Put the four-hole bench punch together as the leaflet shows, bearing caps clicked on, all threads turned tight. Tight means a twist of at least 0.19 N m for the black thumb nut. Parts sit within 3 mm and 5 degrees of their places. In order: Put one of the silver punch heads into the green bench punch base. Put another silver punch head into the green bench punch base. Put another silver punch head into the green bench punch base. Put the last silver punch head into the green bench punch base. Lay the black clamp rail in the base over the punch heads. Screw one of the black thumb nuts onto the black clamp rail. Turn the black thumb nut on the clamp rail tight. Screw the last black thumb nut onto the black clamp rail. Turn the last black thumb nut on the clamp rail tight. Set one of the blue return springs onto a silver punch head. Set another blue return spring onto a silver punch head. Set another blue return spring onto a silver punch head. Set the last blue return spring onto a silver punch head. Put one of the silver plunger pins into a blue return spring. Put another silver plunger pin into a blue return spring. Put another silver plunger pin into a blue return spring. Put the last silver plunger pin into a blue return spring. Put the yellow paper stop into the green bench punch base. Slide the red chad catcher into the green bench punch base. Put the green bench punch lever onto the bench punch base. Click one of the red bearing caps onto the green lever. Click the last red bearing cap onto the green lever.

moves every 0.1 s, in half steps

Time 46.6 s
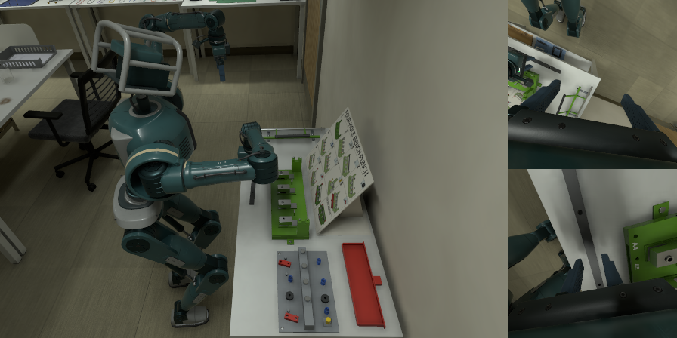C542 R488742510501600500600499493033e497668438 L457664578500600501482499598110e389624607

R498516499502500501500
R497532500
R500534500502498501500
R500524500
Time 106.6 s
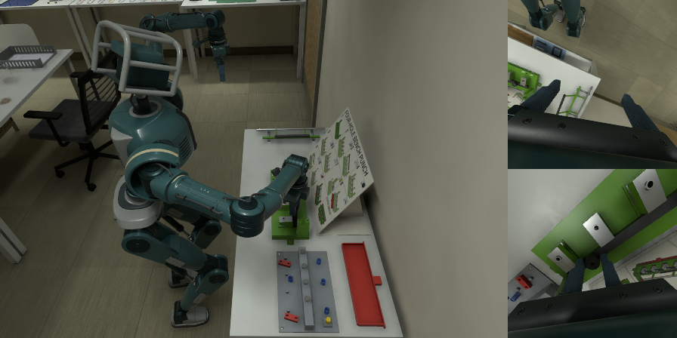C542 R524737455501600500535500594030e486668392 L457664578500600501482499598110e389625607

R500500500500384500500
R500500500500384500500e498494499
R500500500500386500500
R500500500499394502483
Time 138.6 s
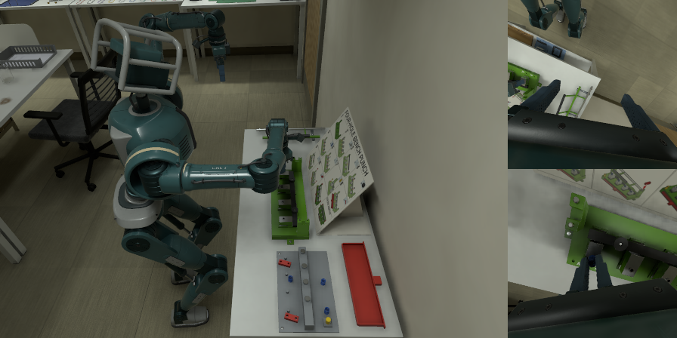C542 R515733506505600503548500412013e497669430 L457664579500600501482499598110e390624608

R500506500494500510500
hold
hold
hold
R500502500500500500510
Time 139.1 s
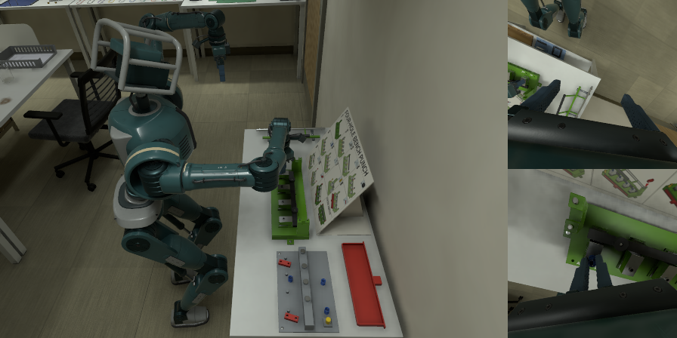C542 R515734505502600501548500412013e497670432 L457664578500600501482499598110e390624608

R500502500500500500509
hold
hold
R500488500
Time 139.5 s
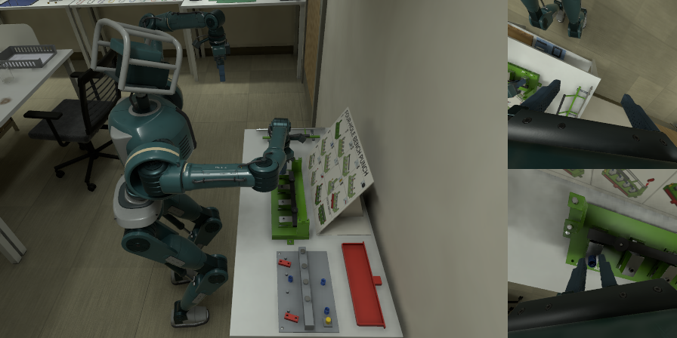C542 R515734505502600501548500412022e497670432 L457664578500600501482499598110e390624608

R500470500
R502468480
R499482443
R500494412499500502507
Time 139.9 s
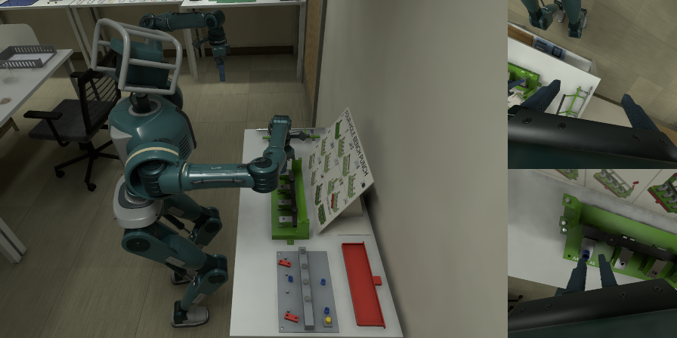C542 R515729500502600501548500412022e497667426 L457664579500600501482500598110e390624608

R501500397
R500504391
R500504391
R500506388e461494405
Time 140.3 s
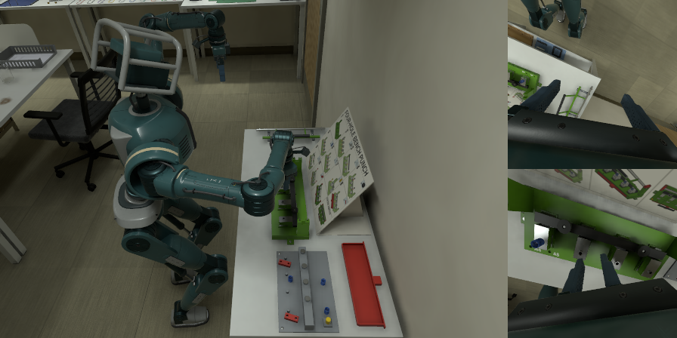C542 R516729477502600501548500412029e492667404 L457664579500600500482500598110e390624608

R500506388
R500504388
R499504390499500502500
R499506390
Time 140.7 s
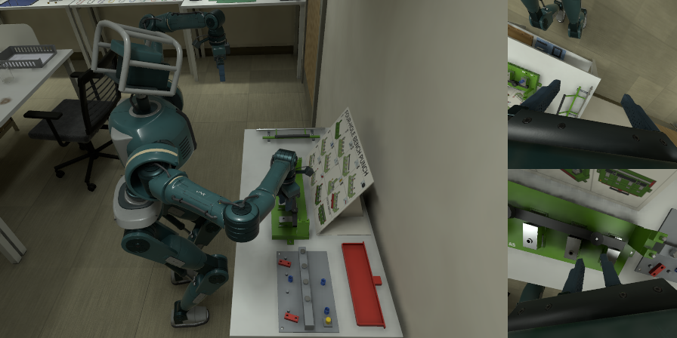C542 R516730452502600501548500412029e481667385 L457664578500600501482499598110e389625607

R499508390
R500510388499500502500e437500439
R500512391
R502514392
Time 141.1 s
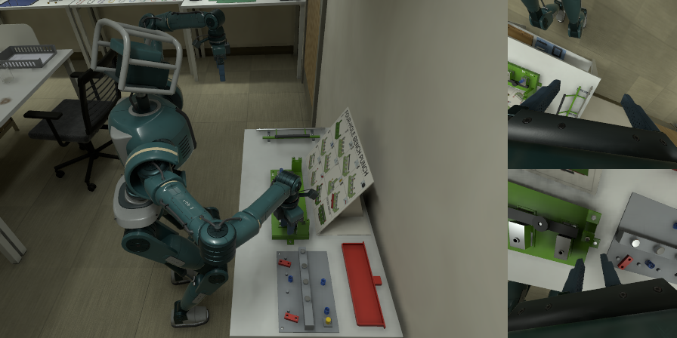C542 R516732428501600501548500412029e466668370 L457664579500600501482499598110e390624608

R500516391
R502514389
R500514391
R501512408499500502500
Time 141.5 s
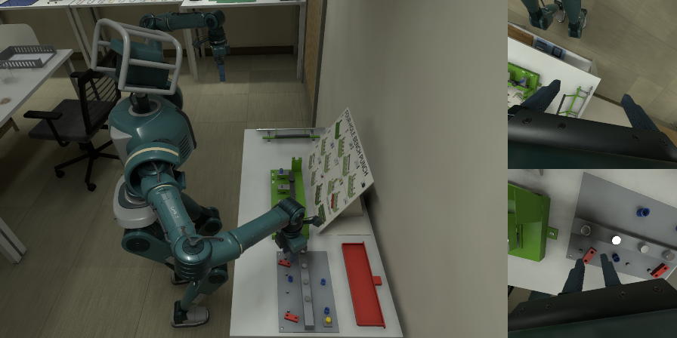C542 R516736404501600501548500412029e453669362 L457664578500600501482499598110e390624608

R501510432
R500506460
R500502479
R499500492
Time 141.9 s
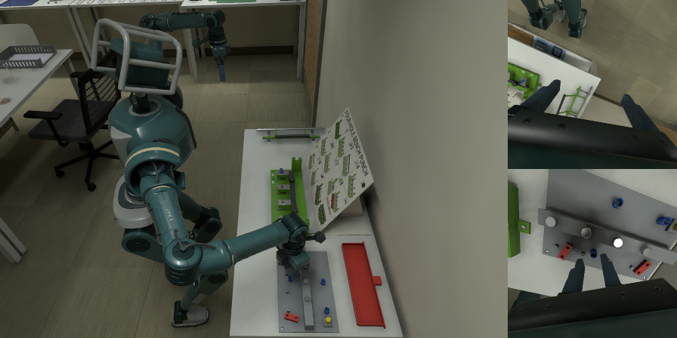C542 R516737393500600500549500413029e449670360 L457664578500600501482499598110e390624608

hold
R500500500
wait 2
R500520500500502500500
R500538500
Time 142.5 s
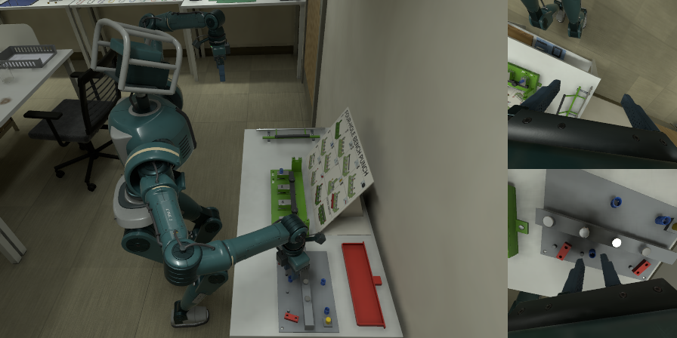C542 R516739393501600500548500412029e449670360 L457664579500600501482499598110e390624608

R500540500
R500532500
R500520500
R500512500
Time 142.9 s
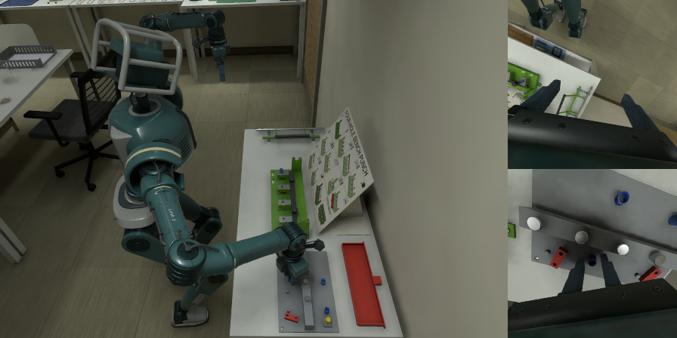C542 R516746393500600500548500412029e450671361 L457664579500600501482499598110e390624608

hold
hold
R499500502500500500479
hold
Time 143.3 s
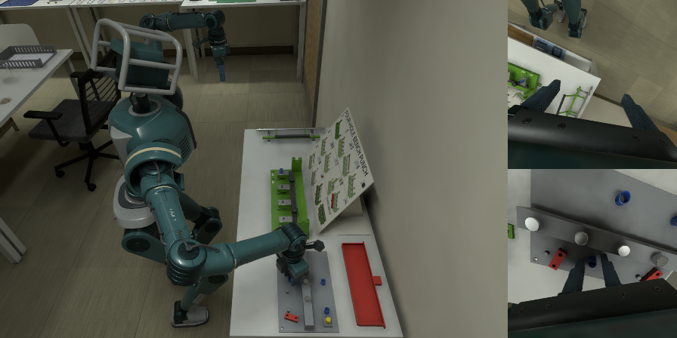C542 R516746393500600500548500412029e450671361 L457664578500600501482499598110e390624608

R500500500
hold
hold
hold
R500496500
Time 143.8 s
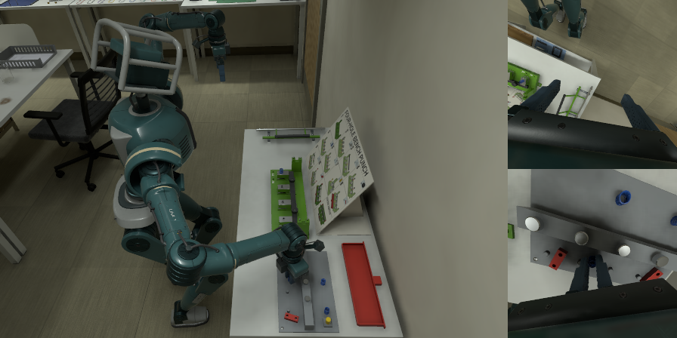C542 R516746393500600500548500412013e450671361 L457664579500600501482499598110e390624608

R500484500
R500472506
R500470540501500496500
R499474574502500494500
